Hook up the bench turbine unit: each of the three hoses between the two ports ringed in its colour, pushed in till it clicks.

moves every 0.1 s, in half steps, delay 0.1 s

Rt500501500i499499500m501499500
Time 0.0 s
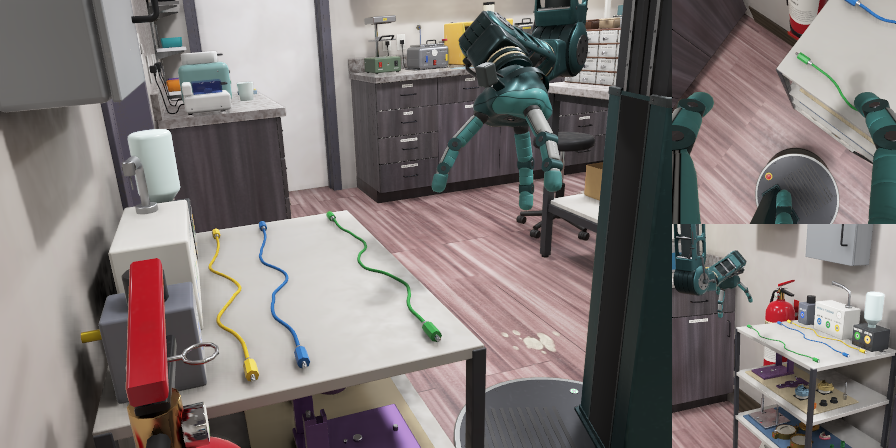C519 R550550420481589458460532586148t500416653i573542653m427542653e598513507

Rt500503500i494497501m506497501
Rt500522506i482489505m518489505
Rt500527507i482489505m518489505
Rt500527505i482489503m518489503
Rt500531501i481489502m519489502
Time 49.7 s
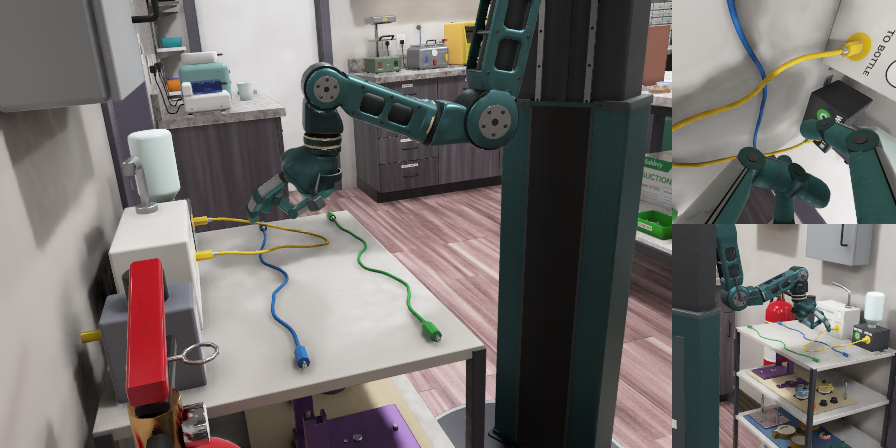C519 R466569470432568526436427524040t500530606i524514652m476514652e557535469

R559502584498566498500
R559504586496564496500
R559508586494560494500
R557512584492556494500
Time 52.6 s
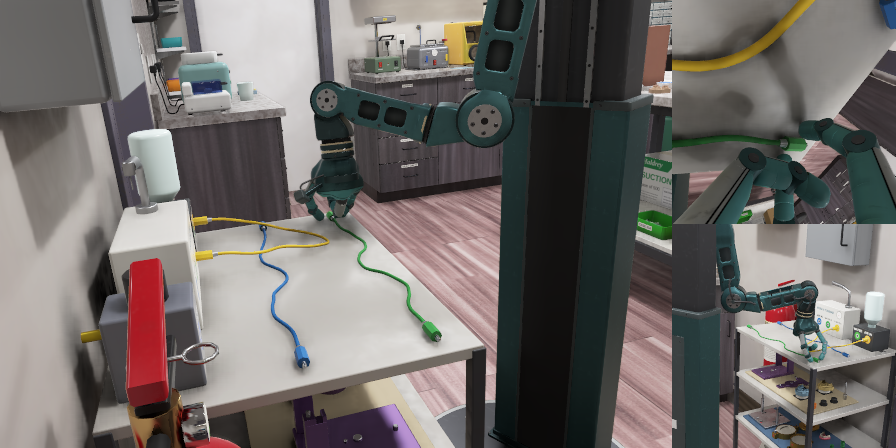C519 R491584506487586549478449583035t500529606i520512652m479512653e558535475

Ri484491491m516491491
Ri485491490m515491490
Ri485491490
hold
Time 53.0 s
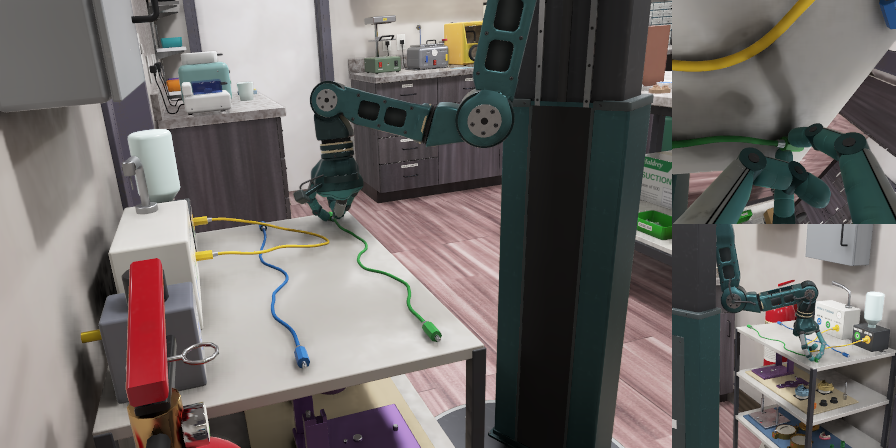C519 R491584506487586549478449583022t500529606i512507648m488507648e558535475

Rt500500498
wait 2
R498484496506494502500
R496468490514484505500
R489462480518468509500
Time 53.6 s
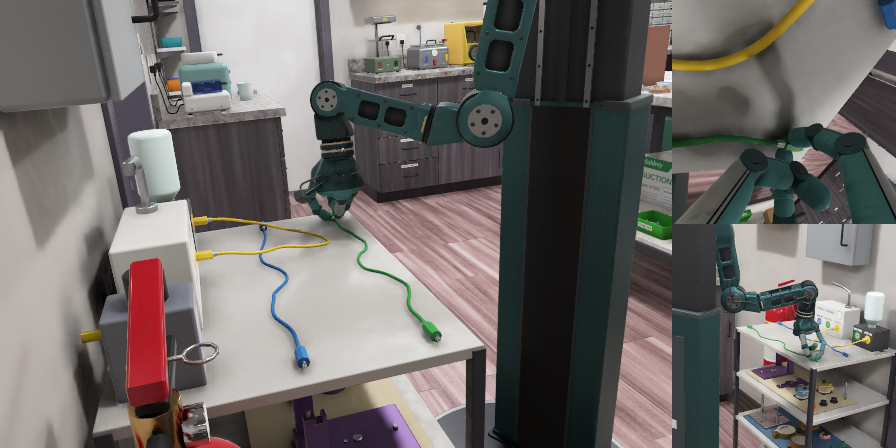C519 R490583505485586550477448582022t500530604i512507648m488507648e558535475

R483466471518456511500
R479472469516448511500
R475476469514446509500
R471480469512446508500
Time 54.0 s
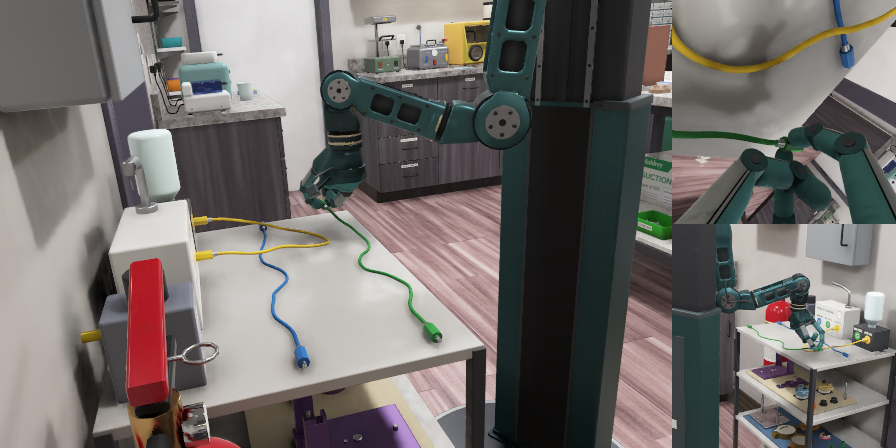C519 R487576500465577552459437566022t500529605i512507648m488507648e563536472

R469484469510446506500
R467486469508444504500
R465488469506444502500
R461490471502444500500
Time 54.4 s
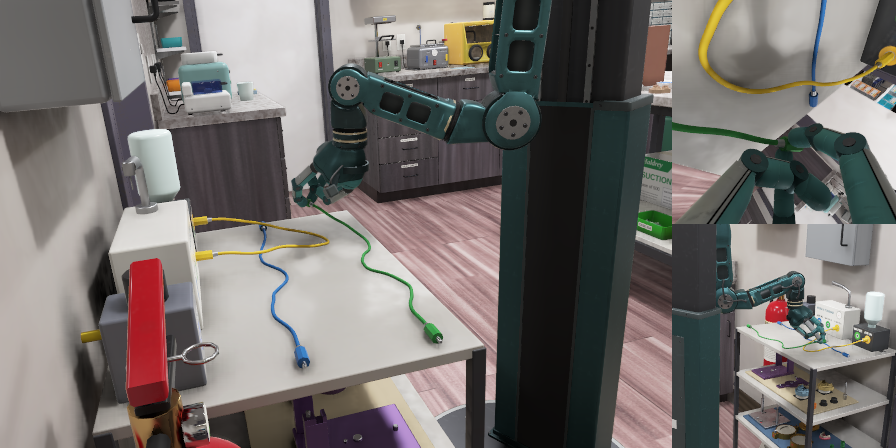C519 R480572493442572539441430541022t500529604i512507648m488507648e566536472

R459492472500444498500
R453496470500444496500
R447502470500444494500
R439510470498448488500
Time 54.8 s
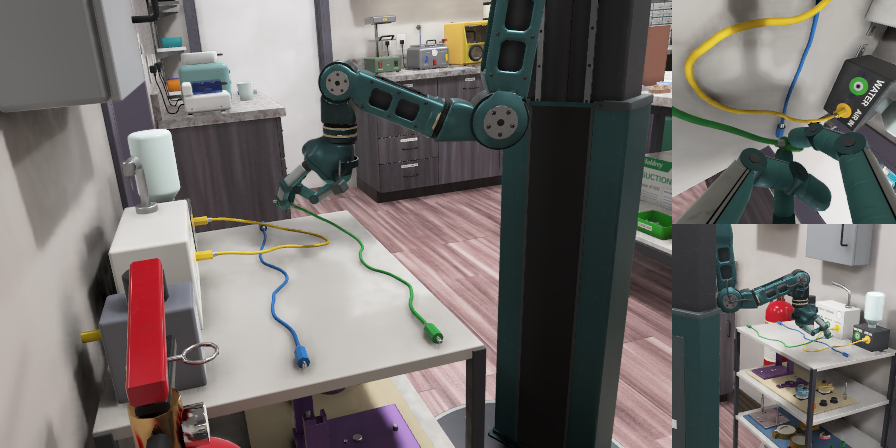C519 R471570486432572514429431513022t500530604i512507648m488507648e560535473

R433516470499454484500
R429522471501462480500
R429526475503470478500
R437526482505480478500
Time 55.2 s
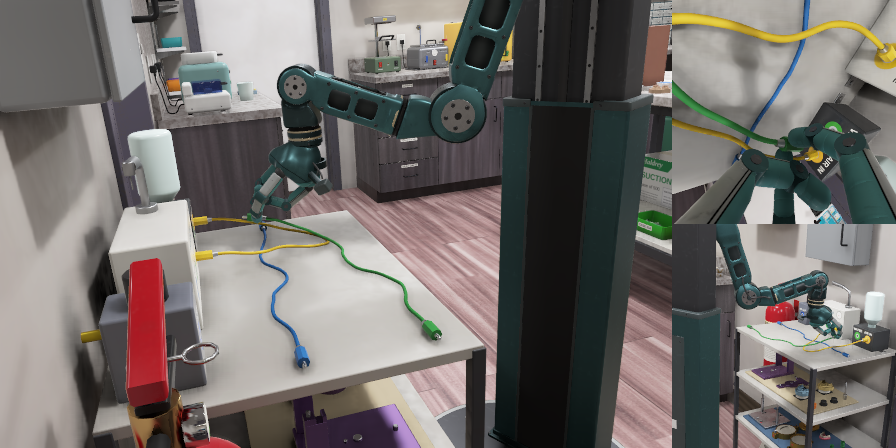C519 R457574479439579491422439488022t500529605i512507648m488507648e543531475

R450522486505488482500
R474512491502494488500
R492504496
hold
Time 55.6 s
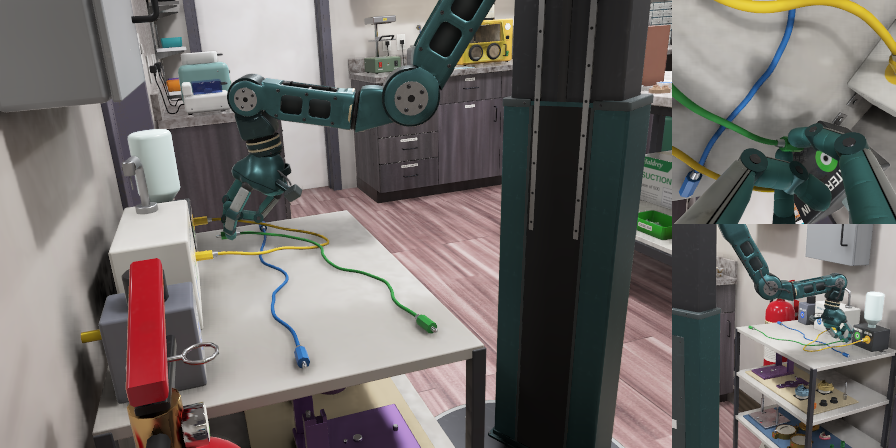C519 R447579476451586487417450477022t500530604i512507648m488507648e526524475

hold
R486490503500498498500
R472480505
R468480503500500498500
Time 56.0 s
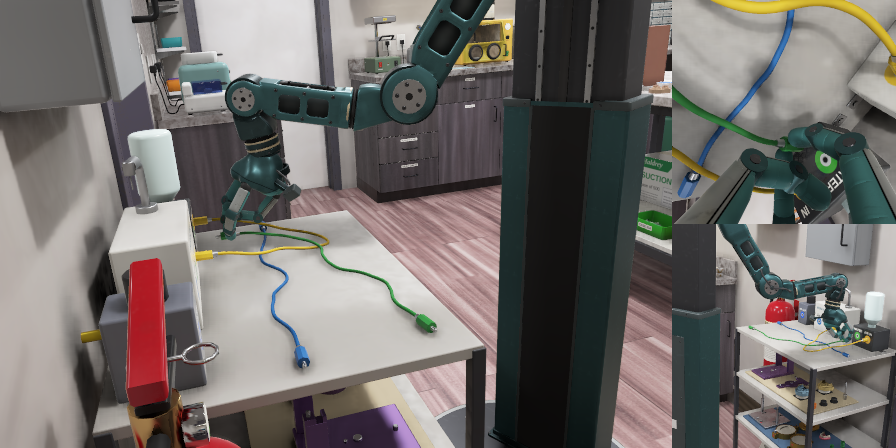C519 R446578476452587487416451477022t500529605i512507648m488507648e525523475

R474486501500500498500
R478492497
R480496495
R482498495
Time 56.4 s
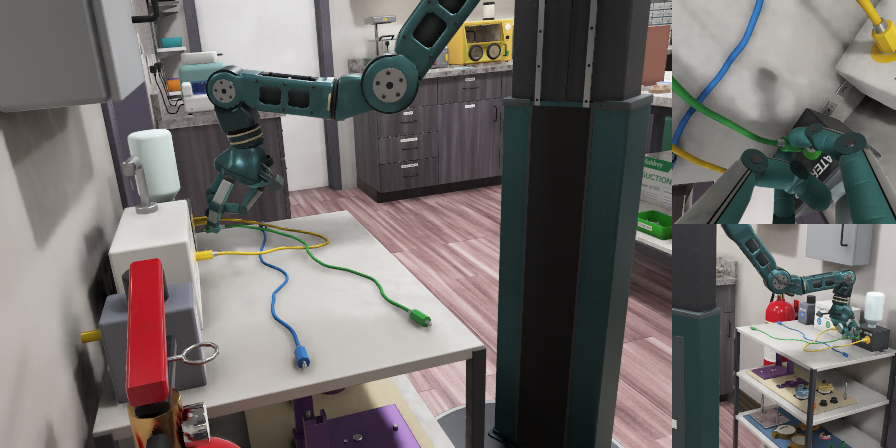C519 R440575476453588487416452477022t500530604i512507648m488507648e518518475

R484498495
R486498495
R486500495
R488498498
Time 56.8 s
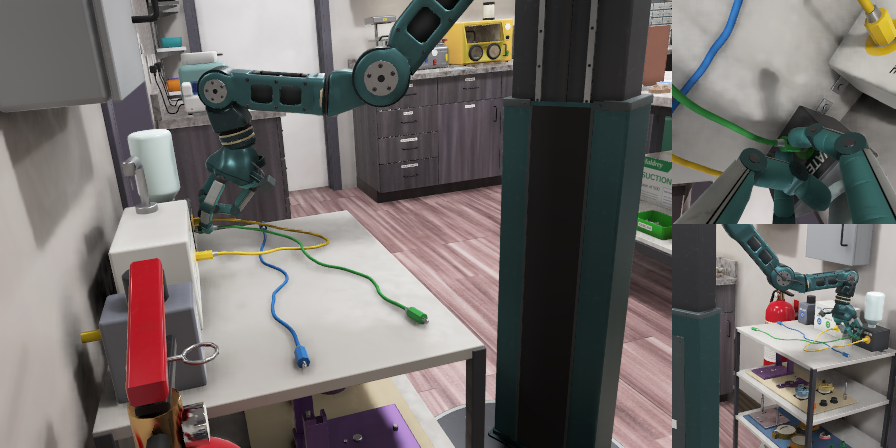C519 R437575475454588487415452477022t500530604i512507648m488507648e515515475

hold
hold
hold
Rt500499499i507504499m493504499
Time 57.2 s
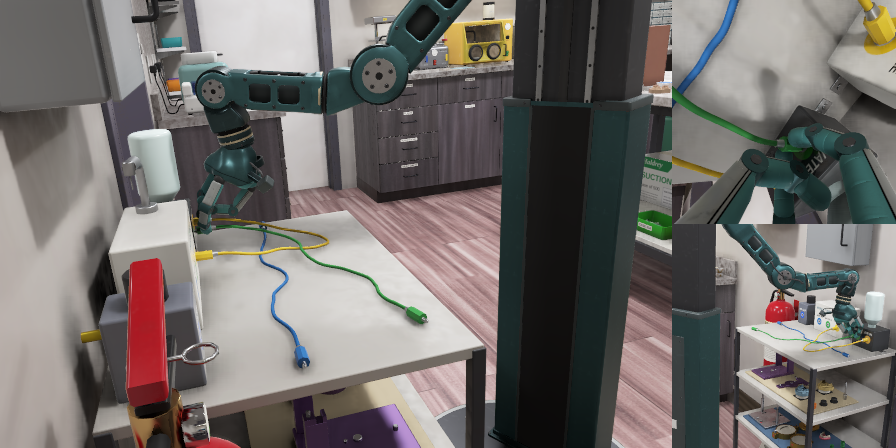C519 R437575475454588487415452477022t500529604i512507648m488507648e514515475

hold
R492498498500500500500i507504498m493504498
R500502500t500500501i510506501m491505501
Rt500501502i505503504m496502504
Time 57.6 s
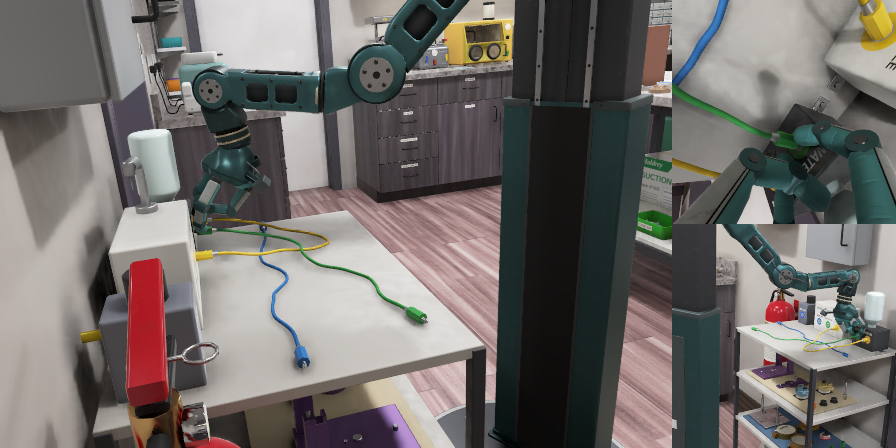C519 R435574475454588487416452477031t500529603i518511646m482511646e514514475

Rt500501502i500500503m500500503
Rt500501502i497498503m503498503
Rt500500501i498499502m501499502
Ri499500502m500500502
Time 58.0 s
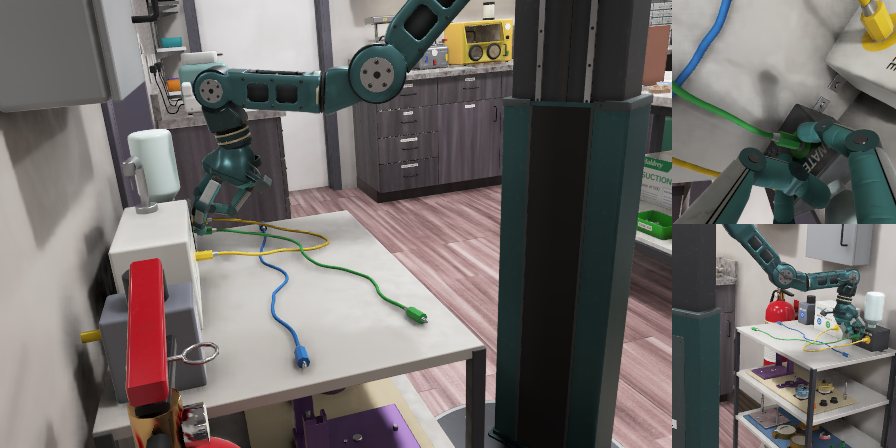C519 R436575475454588487416452477035t500530606i521512650m480512650e514514475

hold
Ri500500501m500500501
hold
R502500500
R510504500500500502500
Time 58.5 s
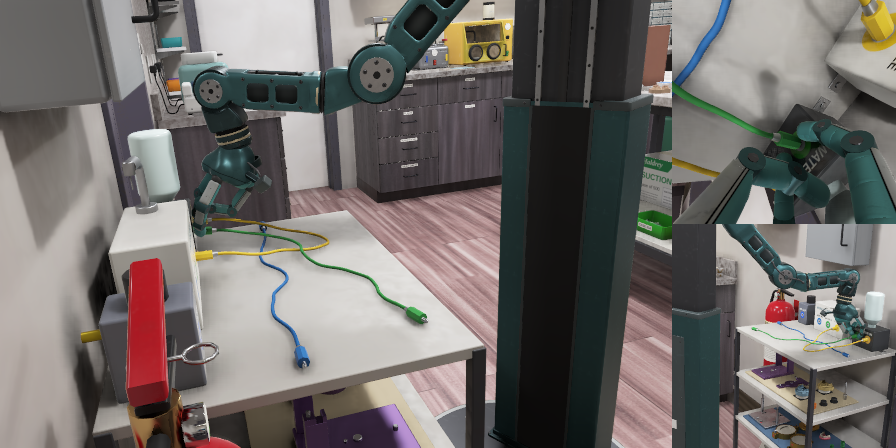C519 R436575475454588487416452477035t500529606i521512652m479512652e514514475

R520508503
R526508503500500504500
R526506503
R516504503
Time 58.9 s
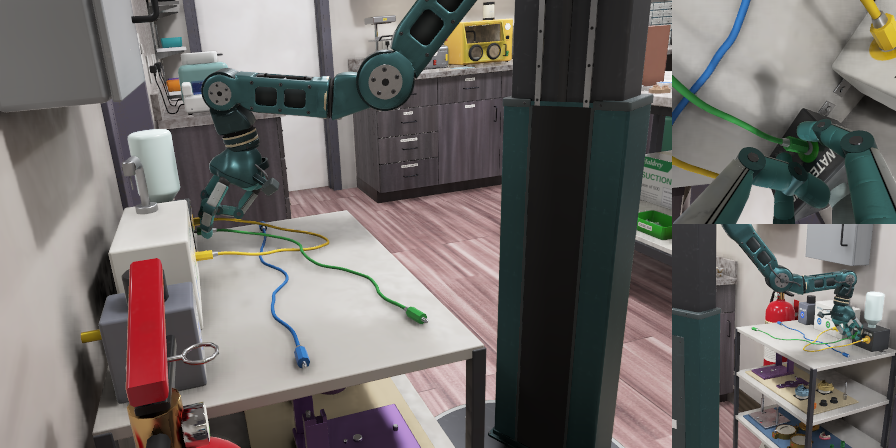C519 R439576476452587487416451477035t500529606i521512652m479512652e518518475

hold
hold
hold
R500500498
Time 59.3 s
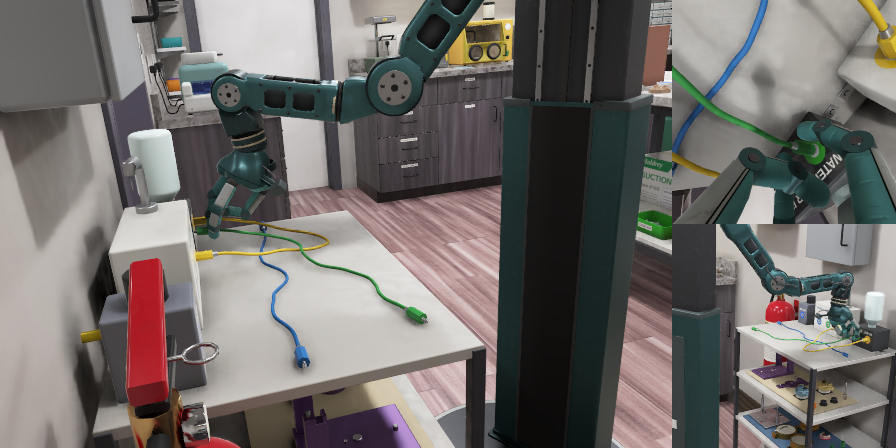C519 R441576476452587487417450477035t500529606i521512652m479512652e520520475

hold
hold
R500500498
R500500498
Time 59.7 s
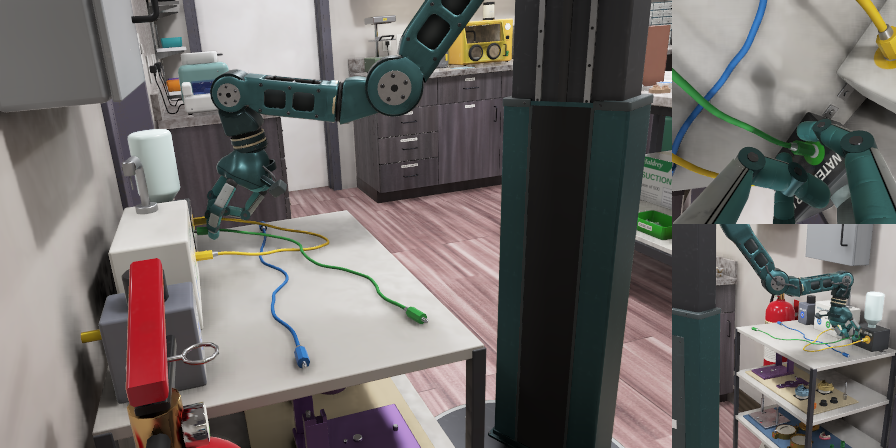C519 R441576476452587487417450477035t500529606i521512652m479512652e520520475

hold
hold
Ri491495499m509495499
Ri484491492m516491492
Ri484491492m516491492
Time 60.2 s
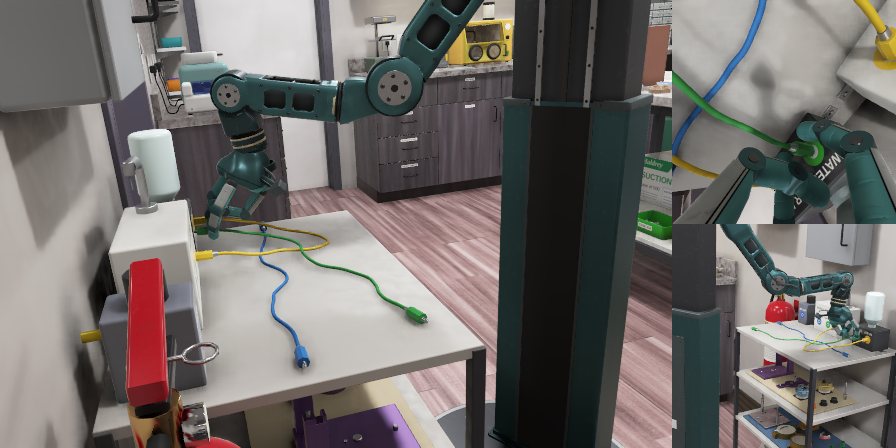C519 R441576476452587487417450477033t500529606i519511652m481511652e520520475

Ri485491490m515491490
Ri486492489m515492489
Ri486492489
Ri486492490m514492490
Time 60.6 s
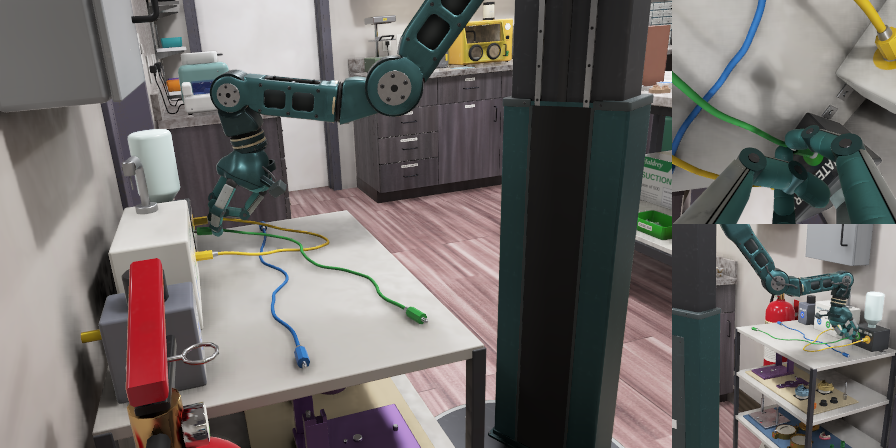C519 R441576476452587487417450477017t500529606i509505647m491505647e520520475

Rt500500499
Ri487493491
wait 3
R498500502500502500500
R492500502
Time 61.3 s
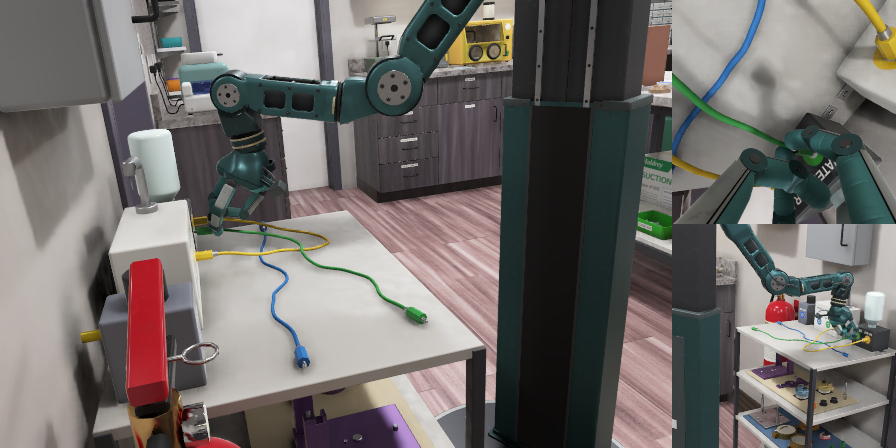C519 R441576476452587487417450477017t500529606i509505647m491505647e520520475

R488500502
R484498499
R480498499t500500499
R474496497498500502500
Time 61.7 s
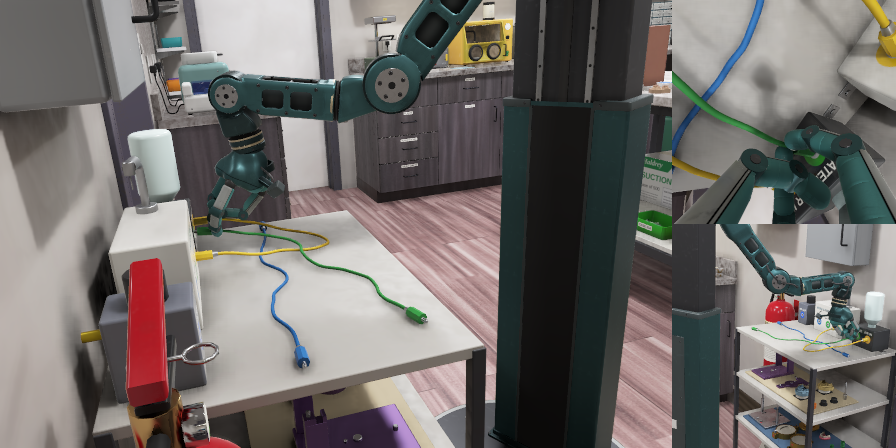C519 R441577476452587487416451477017t500529605i509505647m491505647e519518475

R472496495
R470494493t500500501
Rt500500502
hold
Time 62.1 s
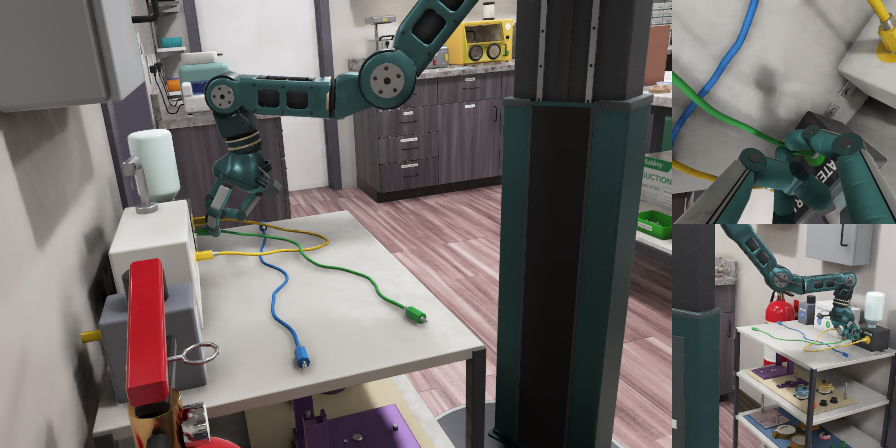C519 R440577476453587487415452478016t500529605i509505646m492505646e517517475

hold
hold
R466494493
R460494491
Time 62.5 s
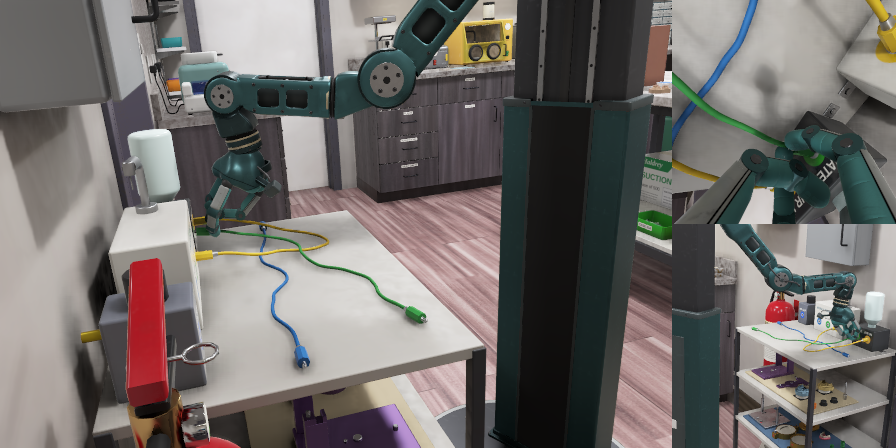C519 R440577476453587487415452478016t500529606i509505646m492505646e517517475

R460492491
hold
hold
hold
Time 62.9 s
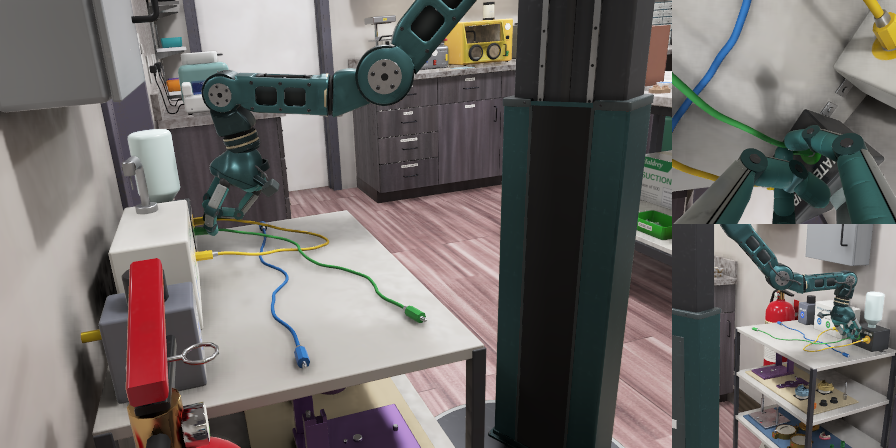C519 R439576476453587487415452478016t500530606i509505646m492505646e515516475

R478498495
R488498498
R500502500
R508502500
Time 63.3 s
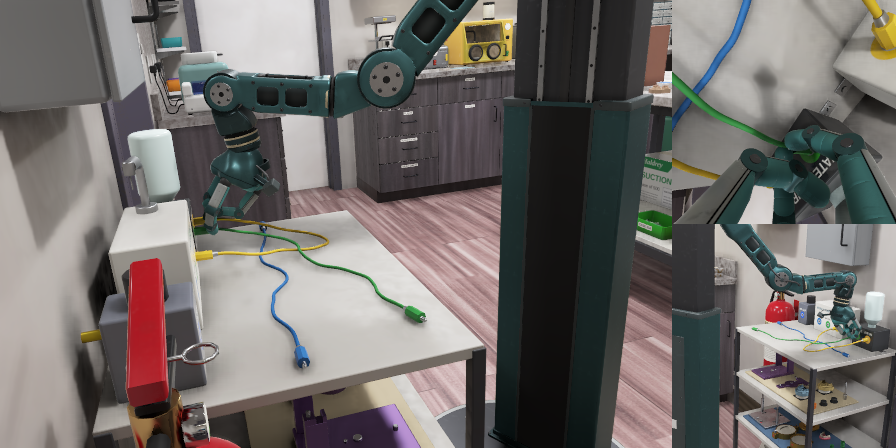C519 R439576476452587487416450478016t500529606i509505646m492505646e517517475

R510500500
Rt500499498
hold
Rt500500499
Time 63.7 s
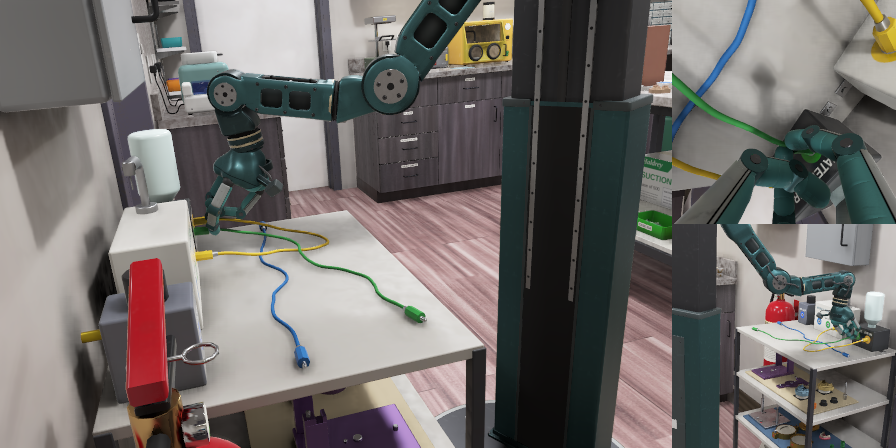C519 R440576476451586486417450478016t500529606i509505647m492505647e519519475

Ri503502499m497502499
Ri507504499m493504499
Rt500500502i507504499m493504499
Rt500500502i507504499m493504499
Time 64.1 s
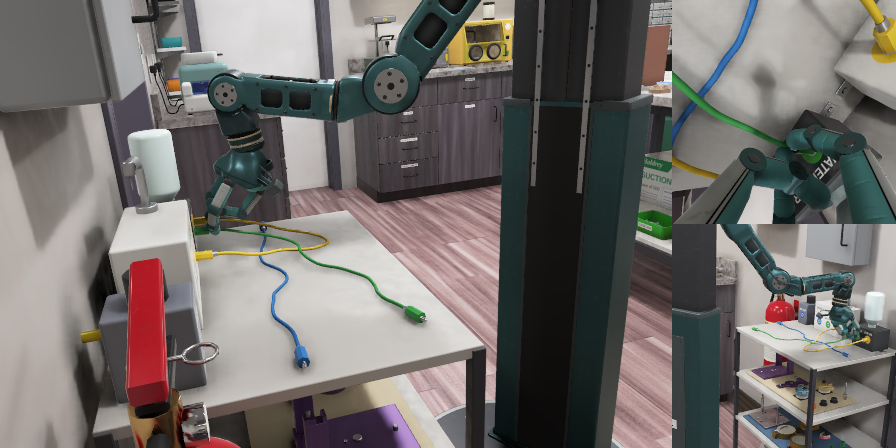C519 R440576476452587486416450478020t500529605i511506646m489506646e519519475

Ri512507504m487507504
Rt500500497i509505505m491505505
Ri504502504m495503504
Ri501501504m499501504
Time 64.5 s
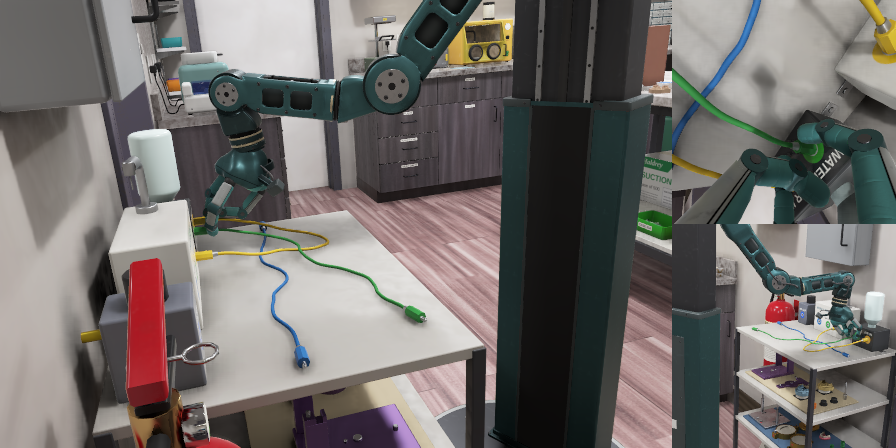C519 R440576476452587487416450478038t500529606i523513649m477513649e519519475

R500500500m500500502
Rt500500501
hold
Rt500500502
Rt500500502
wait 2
R500500502
R498500502
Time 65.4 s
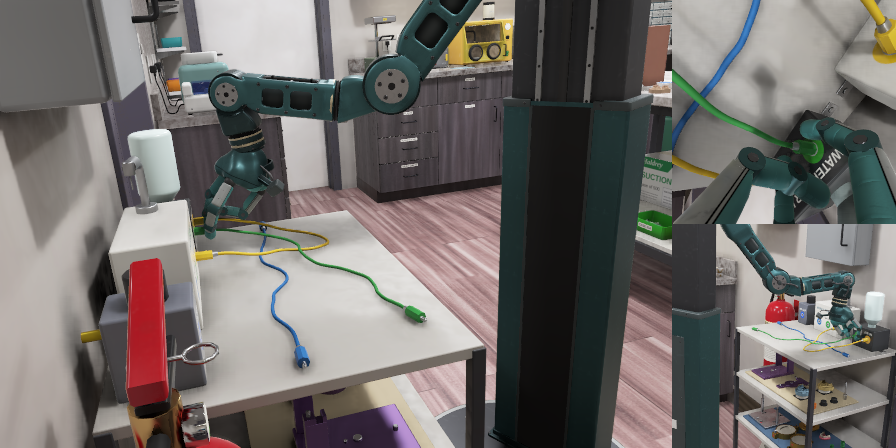C519 R440576476452586487416450478040t500529606i524514652m476514652e519519475

hold
hold
hold
R514484499498498506500
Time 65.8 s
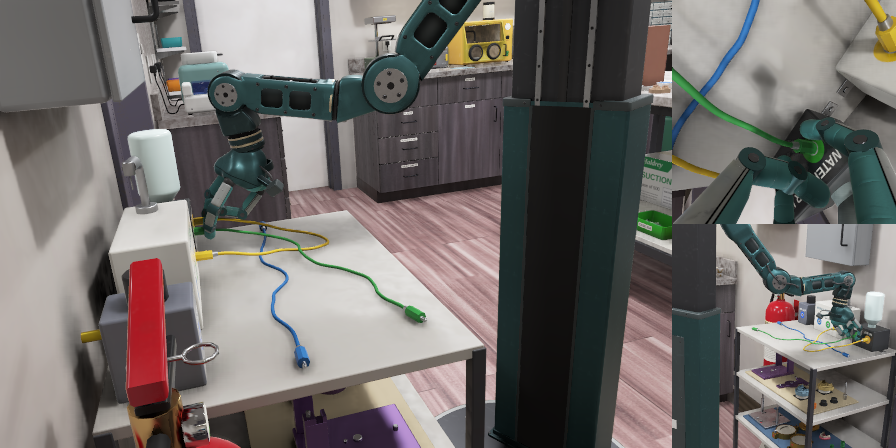C519 R440576476452587486416450478040t500529606i524514652m476514652e519519475

R530468491496492512500
R553470470491476520500
R568478446487460526500
R579488431485448527500
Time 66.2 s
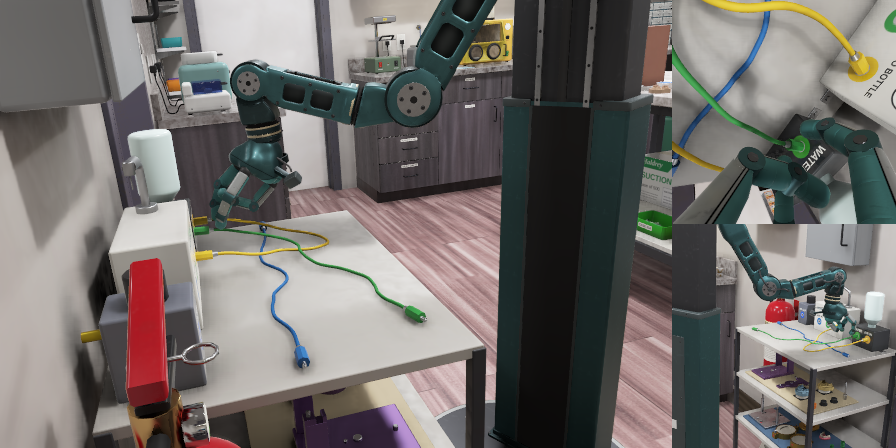C519 R448571472445580477425440471040t500529606i524514652m476514652e528525475

R579494423485444525500
R579500423485444521500
R577500423487446518500
R579500425492446510500
